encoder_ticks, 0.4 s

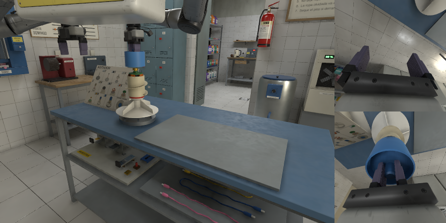R joints 72 -6 -78 75 69 -98 99, 494 146 374, 1 0 -100, -37 -93 -1, 23. L joints 1 64 -4 144 72 -109 52, 289 344 375, 0 0 -100, 0 -100 0, 94. Torso joints 509. Base. Camera -438 -314 404, 90 27 -33, 29 -96 1
2870,1977,1164,2896,2830,932,3176,23,2057,2777,2003,3684,2865,809,2638,94,509,0,0,2048

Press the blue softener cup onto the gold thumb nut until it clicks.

2848,1978,1145,2883,2814,959,3168,15,2057,2778,2003,3683,2865,809,2637,94,509,0,0,2048
